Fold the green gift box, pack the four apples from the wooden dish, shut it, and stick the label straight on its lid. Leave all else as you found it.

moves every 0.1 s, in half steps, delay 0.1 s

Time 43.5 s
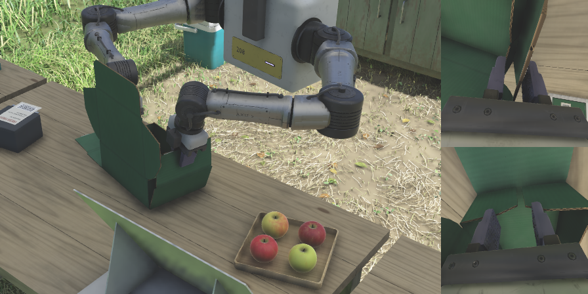C532 R442742648499600499579501561047e418694726 L484725593483596523556529423030e573685581

L568494413532500522500
L564524420532500522500
L560548424532500522504
L553570434531500523500e537542505
L545578444531500523500
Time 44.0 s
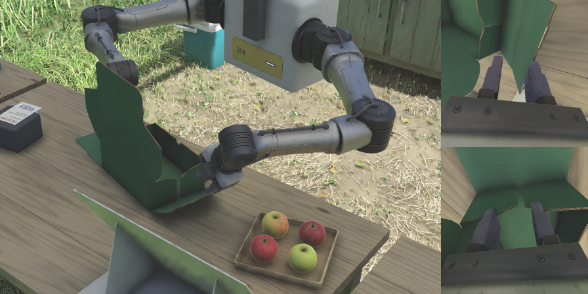C532 R442742647499600499579501561047e418694726 L500729571465580549547560436034e591694581

L531578466521500517500
L517568485513500509500
L506540499
L503516501
hold
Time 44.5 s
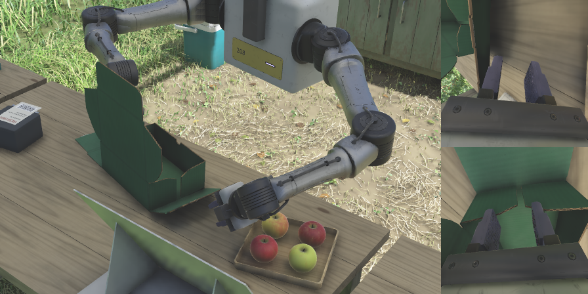C532 R442742647499600499579501561047e418694726 L505744565457568559540573445034e593703582

hold
hold
L479514530503500501524
L458526557503500503526
L445530576
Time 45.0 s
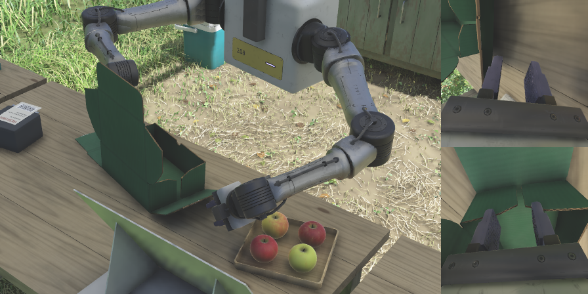C532 R442742647499600499579501561047e418694726 L502746568457567560540574445034e593703582

L447524580500500500529e480506500
L448514579499500498500
L449504576496500495500
L450488578486502489500
L451474580474502481500
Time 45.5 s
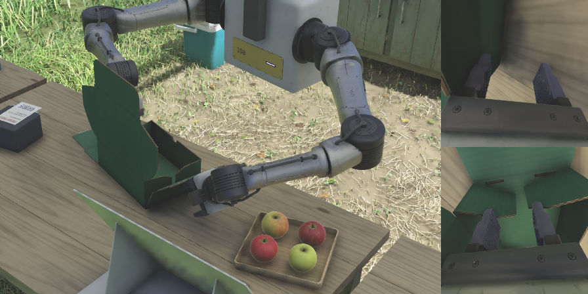C532 R442742647498600499580502560048e418694726 L489748585457569559541573445063e588705582

L460468565468500478500
L468480555466500474500
L471492551465500472500e436448499
L476496540466500474500
L483502530467500476500
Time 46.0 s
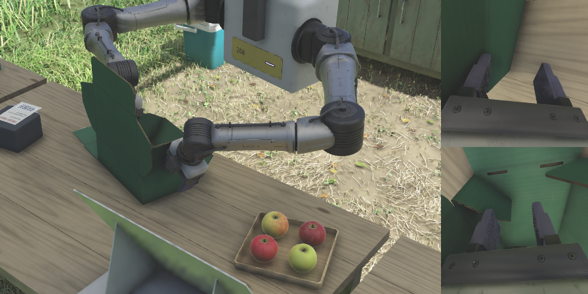C532 R441742648497600499580503560048e418694726 L479742599473589538552546428062e575696581

L480510533468500478497
L479520536469498477500
L480530533469498477493
L488552526469498477500
L496580515469498475491
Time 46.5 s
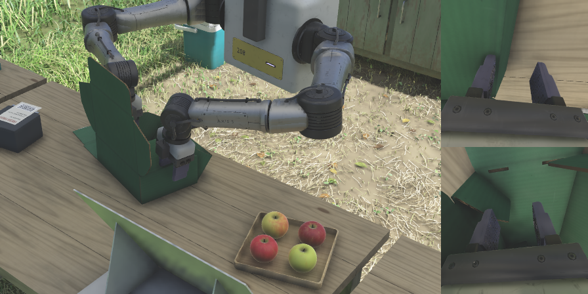C532 R441742647497600499580504559048e418694726 L476740602490599511558515420051e562686583

R502504514502500499500 L505506515503500501500
L510508508501498502511
R501504513
hold
hold
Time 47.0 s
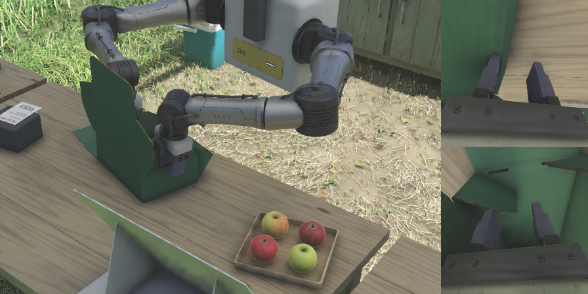C532 R441742648496600499581504559048e418694726 L475739604491599510558513420041e560685584

hold
L500510504
R503506505500500500472 L500510504499500498490
R501506511497502499500
R497508517497504499500
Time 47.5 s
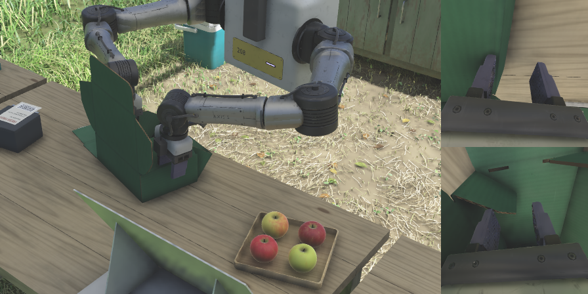C532 R441742648496600499581504559048e418694727 L476740603492599509558512419051e559685584

R488510527497504499500
R485510534
R484510536
R485512534 L504508500
R488514527 L506488499497500499500
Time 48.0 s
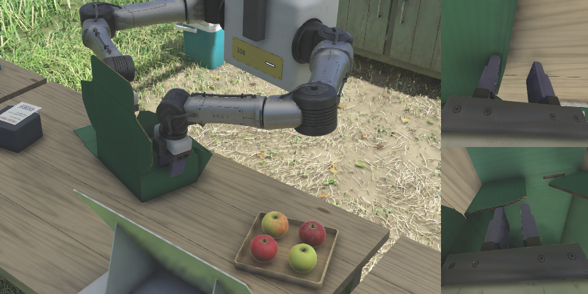C532 R437742654495600496582506557020e415694734 L475739604491599510558513419041e559685584

R494518520 L512460497494500501500
R500520513 L516426497490500502500
L521406497488500503500e522444501
L531416514486500502500
L546442538486500502460
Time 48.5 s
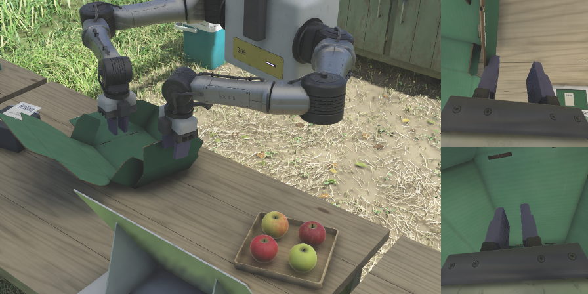C532 R435744658496600497582505557020e414695738 L479724604490599502557508419041e562678584

L557488562486502502500
L556524573486500504500
L542546567490500502500
L524546553492500502500e493508499
L511530528e490500502
